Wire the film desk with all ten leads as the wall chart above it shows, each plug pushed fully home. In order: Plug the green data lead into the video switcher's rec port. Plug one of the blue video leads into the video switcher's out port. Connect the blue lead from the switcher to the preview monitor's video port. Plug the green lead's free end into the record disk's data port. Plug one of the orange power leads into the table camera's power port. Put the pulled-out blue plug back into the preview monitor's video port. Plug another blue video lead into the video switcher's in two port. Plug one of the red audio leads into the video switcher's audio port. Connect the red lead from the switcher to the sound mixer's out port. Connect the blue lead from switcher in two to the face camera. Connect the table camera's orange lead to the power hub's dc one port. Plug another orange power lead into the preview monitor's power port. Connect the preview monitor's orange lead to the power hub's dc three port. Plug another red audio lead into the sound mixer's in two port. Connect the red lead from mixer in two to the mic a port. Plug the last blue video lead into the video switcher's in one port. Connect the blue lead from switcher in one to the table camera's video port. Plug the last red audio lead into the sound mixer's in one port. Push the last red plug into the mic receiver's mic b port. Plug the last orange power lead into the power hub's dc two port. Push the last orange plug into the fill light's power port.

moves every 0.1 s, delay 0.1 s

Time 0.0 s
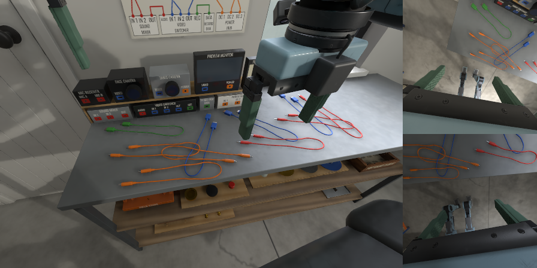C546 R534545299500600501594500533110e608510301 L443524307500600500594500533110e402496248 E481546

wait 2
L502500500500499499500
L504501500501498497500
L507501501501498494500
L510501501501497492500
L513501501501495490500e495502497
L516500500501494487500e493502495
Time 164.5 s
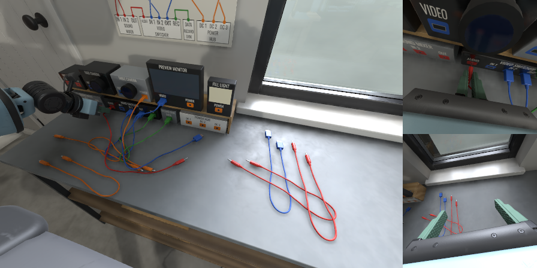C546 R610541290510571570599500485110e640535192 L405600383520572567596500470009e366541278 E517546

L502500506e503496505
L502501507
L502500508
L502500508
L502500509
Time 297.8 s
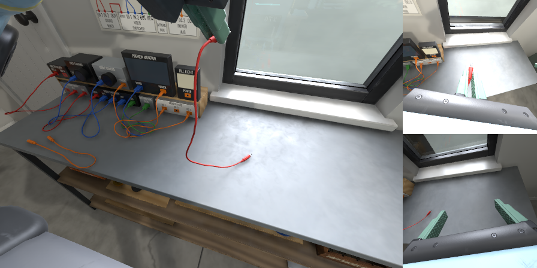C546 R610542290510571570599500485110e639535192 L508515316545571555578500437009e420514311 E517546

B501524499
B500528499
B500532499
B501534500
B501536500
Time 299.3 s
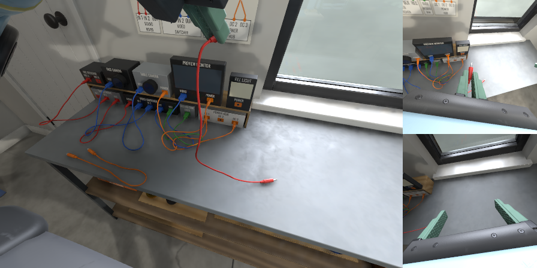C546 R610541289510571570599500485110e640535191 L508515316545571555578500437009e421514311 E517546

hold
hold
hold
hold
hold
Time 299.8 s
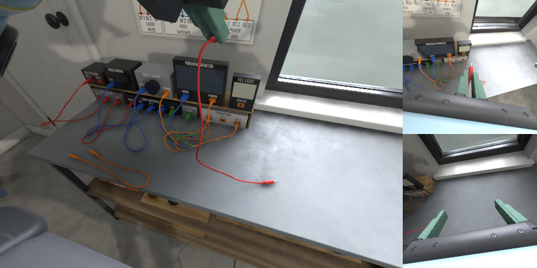C546 R610541290510571570599500485110e640535192 L508515316545571555578500437009e421514311 E517546

hold
hold
hold
hold
hold
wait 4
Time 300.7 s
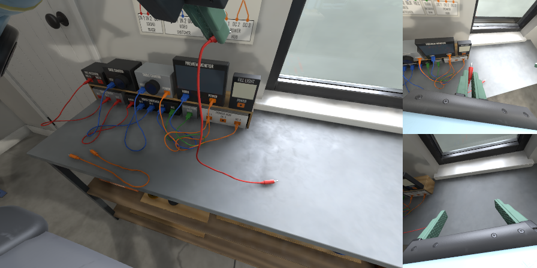C546 R610541289510571570599500485110e640535192 L508515316545571555578500437009e421514311 E517546

L486501499
L471502499500499500500
L458502498
L451503498500498500500
L446504500
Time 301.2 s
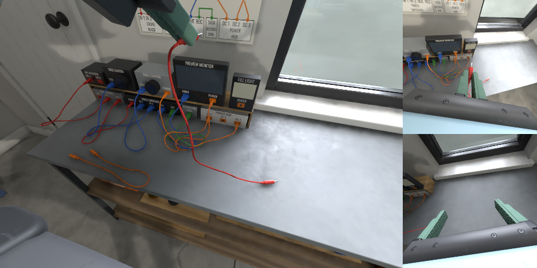C546 R610541289510571570599500485110e640535191 L489516315544570556579500439009e406519308 E517546

L443506503499498501500e445516476
L443508506499497501500
L444509508500496501500
L445511511500497501500
L445513514500497500500
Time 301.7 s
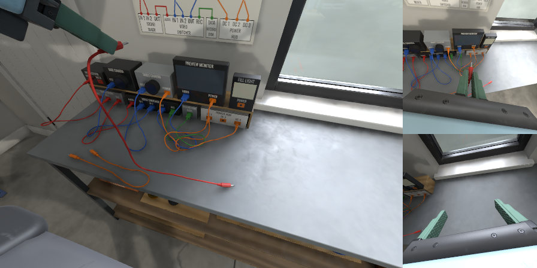C546 R610541289510571570599500485110e640535191 L458521320541571558582500443009e378529291 E517546

L446515516500496500500
L448517518500495500500
L451520519500495500500
L452522520500495500500
L452525521500495500500
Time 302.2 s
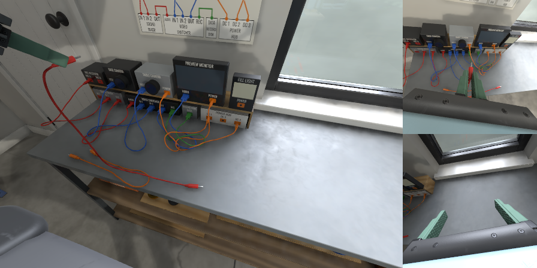C546 R610541290510571570599500485110e640535191 L430532330536571561587500450009e358534262 E517546

L454527522500495500500e487498457
L456529523500495500500
L457530524500495500500
L459533526500494501500
L462533528500494501500
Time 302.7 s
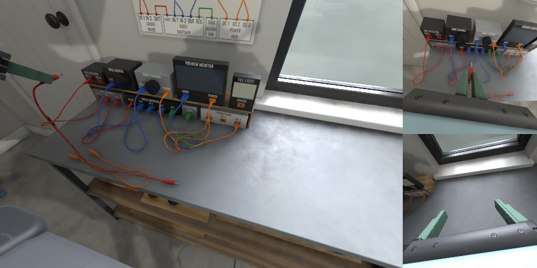C546 R610541289510571570599500485110e640535192 L407549343529571564591500458009e354533245 E517546

L467534532500495500500
L473535536500496500500
L479536539500496500500
L483536541500496500500
L486536542500496500500
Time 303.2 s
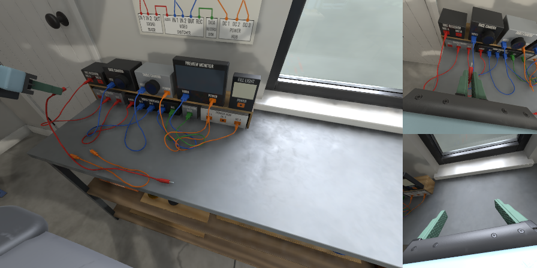C546 R610541289510571570599500485110e640535192 L394566361525571566593500464009e356535253 E517546

L487537543500496500500
L489537543500497500500
L491537543500497500500
L494538542500497500500
L497538540e520517535
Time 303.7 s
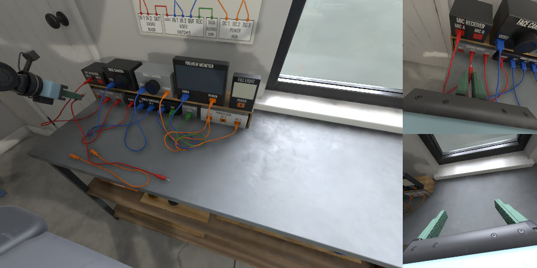C546 R610541289510571570599500485110e640535192 L387588386521572567595500470009e363543272 E517546

L498534535
L497527529501499500500
L495521520
L494513514
L496506507
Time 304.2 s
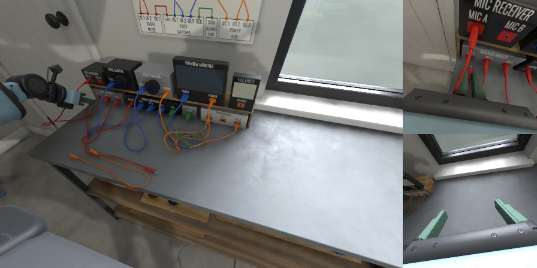C546 R610541289510571570599500485110e640535192 L384600397520571567596500471009e372550284 E517546

hold
hold
hold
hold
hold
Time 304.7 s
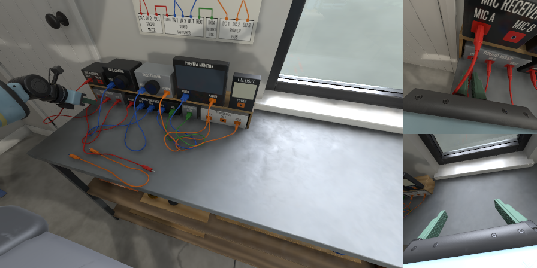C546 R610541289510571570599500485110e640535192 L384600398520571567596500471009e372551285 E517546

hold
hold
hold
hold
hold
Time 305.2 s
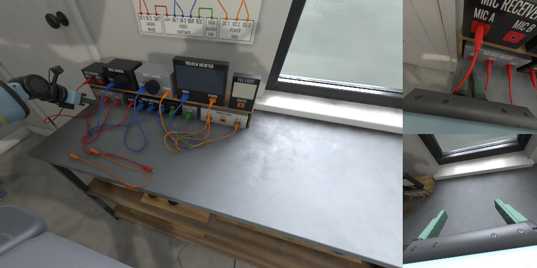C546 R610541289510571570599500485110e640535192 L384600398520571567596500471009e372551285 E517546

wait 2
L500500502
L501500504
L501499505500501499500
L501499505
L501500505500500500500
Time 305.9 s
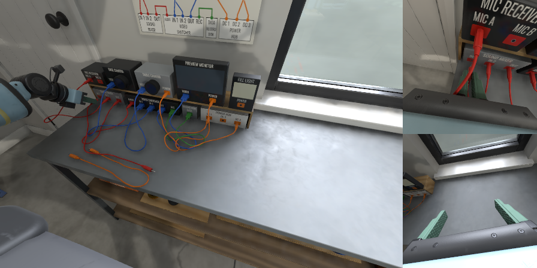C546 R610541289510571570599500485110e640535192 L384600400522571567595499470009e374551286 E517546

L502500505
L501500505
L501500505
L502500506
L502500507
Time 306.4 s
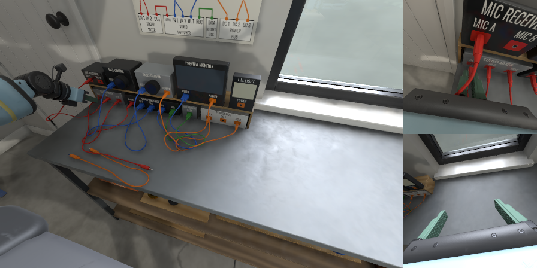C546 R610541290510571570599500485110e640535192 L385600402521571567595500470009e376552289 E517546

L503500507
L503500507
L503500508
L503500510
L504500511
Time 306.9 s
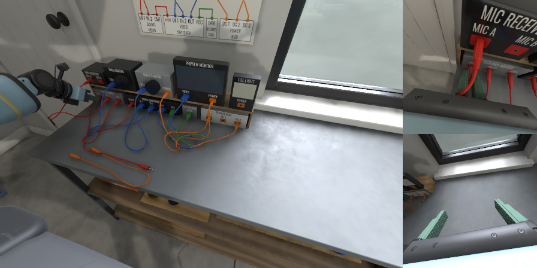C546 R610541290510571570599500485110e640535192 L385600404521572566595499470009e379553292 E517546

L504500510
L500501501501500500500
hold
L501501501
hold
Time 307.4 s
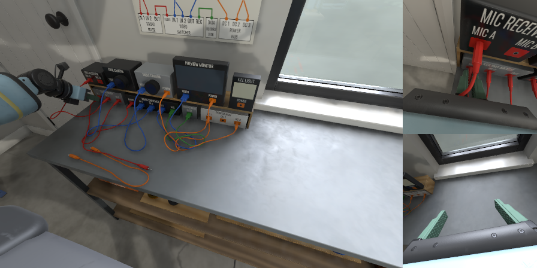C546 R610541290510571570599500485110e640535192 L385600404521572566595500470009e378553291 E517546

hold
hold
hold
L500500500500500500500
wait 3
L500500500500500500512
hold
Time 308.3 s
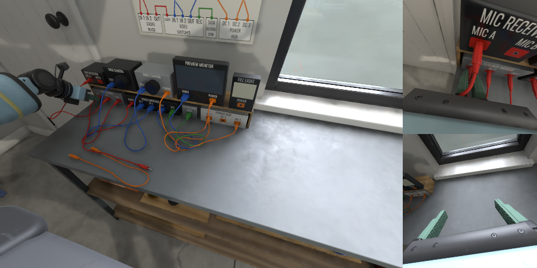C546 R610541289510571570599500485110e640535192 L385600404521572566596500470009e378552291 E517546

hold
hold
L499499499
L497489490501500500500
L496478478501501500500
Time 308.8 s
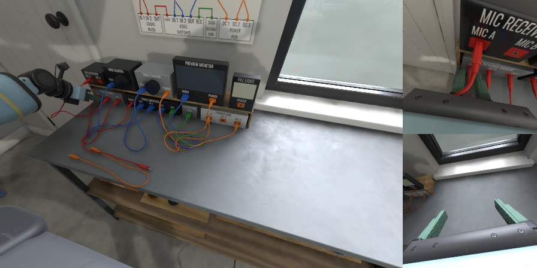C546 R610541289510571570599500485110e640535191 L385599403521572566596500470021e376551289 E517546

L499469466501505500500
L505465458500509499500
L515465453500515500500
L525468450500520500500
L534476449500525500500
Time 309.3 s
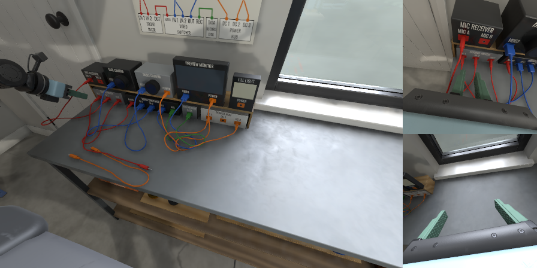C546 R610541290510571570599500485110e640535192 L390581380534571562588501452021e362542270 E517546

L540485450500528500500
L544495454500530499500
L545502458500531499500
L545506461500530500500
L545507462500530500500
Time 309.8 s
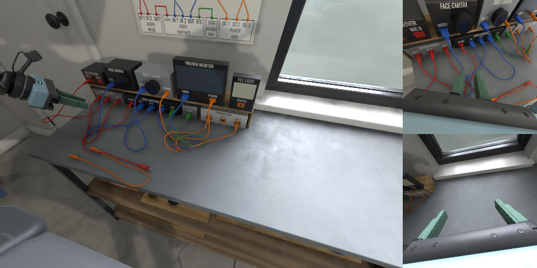C546 R610541289510571570599500485110e640535192 L413578356560571537551501414021e358538262 E517546

L545507461500530500500
L545508461500530499500
L544508461500530499500
L543508461500530500500
L542510461500529500500
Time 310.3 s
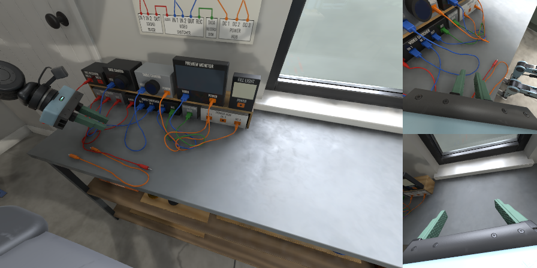C546 R610541289510571570599500485110e640535192 L434582337571571504504502400021e361542268 E517546

L541515462499528500500e511511522
L536523469499522500500e511510520
L530529477500515500500
L520530486500508500500
L512525494
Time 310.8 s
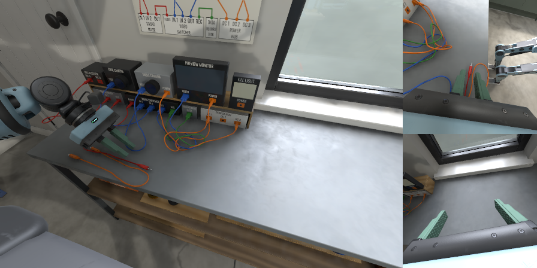C546 R610541289510571570599500485110e640535192 L454595320566571475464501407021e366548277 E517546

L506515498
L501505499500500500500
hold
hold
hold
L501502500
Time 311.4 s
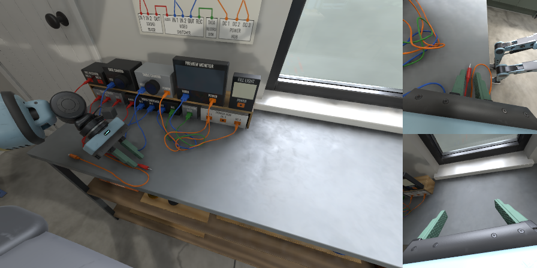C546 R610541289510571570599500485110e640535192 L455599319566571475463501407021e367549278 E517546

L501504500499499500500
L502505501
L502505502
L502505502
L501504503
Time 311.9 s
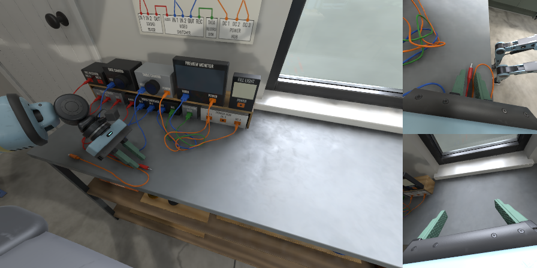C546 R610541289510571570599500485110e640535192 L456601320566570475464500407021e368550279 E517546

L502503504
L502502504
L502502504
L503502504
L503503502
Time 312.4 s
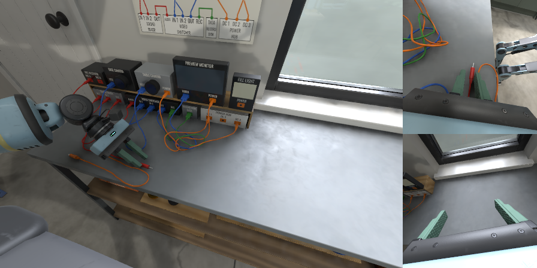C546 R610541289510571570599500485110e640535192 L458603322566570474464500407021e369551281 E517546

L503504500
L503504499
L503504499
L503504499
L500500500
hold
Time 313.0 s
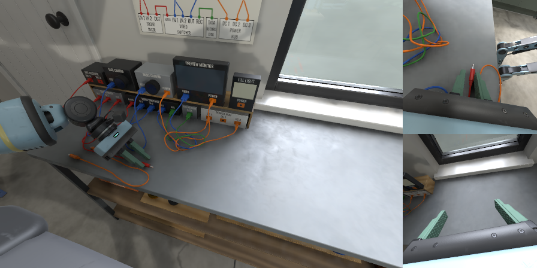C546 R610541290510571570599500485110e640535192 L459604322566570475464500407021e370552281 E517546

hold
hold
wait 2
L500500500500500500479
hold
hold
